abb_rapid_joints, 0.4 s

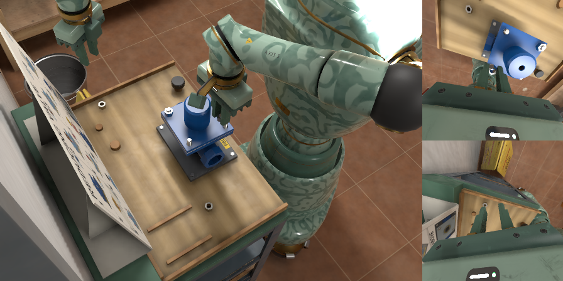R joints 125 42 -108 83 -109 110 -117, 565 -271 147, -1 -1 -100, -87 -49 1, 27. L joints 145 18 -115 110 153 -84 105, 409 49 172, 0 0 -100, 10 -100 0, 16. Torso joints 257. Base. Camera 742 456 898, -33 -42 -84, -83 55 4
T_ROB_R: MoveAbsJ [124.5,41.6,-108.1,83.2,-108.5,110.4,-116.6], vmax, fine, tool0;
T_ROB_R: g_MoveTo 26.6;
T_ROB_L: MoveAbsJ [145.1,17.9,-115.2,109.6,152.6,-84.1,105.4], vmax, fine, tool0;
T_ROB_L: g_MoveTo 16.4;
Set_torso [256.9];
Set_base [0.0,0.0,0.0];

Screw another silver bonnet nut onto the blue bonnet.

T_ROB_R: MoveAbsJ [124.4,41.6,-108.1,83.2,-108.5,110.3,-116.5], vmax, fine, tool0;
T_ROB_L: MoveAbsJ [144.0,17.4,-115.9,111.4,149.9,-81.3,109.1], vmax, fine, tool0;
T_ROB_L: g_MoveTo 0.0;
Set_base [-0.1,0.1,0.0];
